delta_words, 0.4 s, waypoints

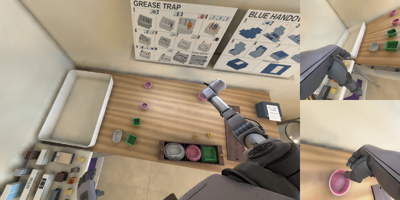R 447 864 435, -8 99 -9, 62 12 78, 14, tips 15 32 124, 22 62 125, 5 62 125, -11 40 66, -27 38 59. L -264 731 -144, -7 99 11, 51 12 -85, 96, tips 15 12 123, 26 -105 124, 5 -106 125, -16 -106 122, -40 -102 103. Base. Head -31 68. Camera 1731, 0 92 38, 100 0 0

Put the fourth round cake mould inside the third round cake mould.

R right 1 down 30 near 1 tipaway 0 close 1t500500500i500501500m500501500r500500500l500500499 L right 0 E501500
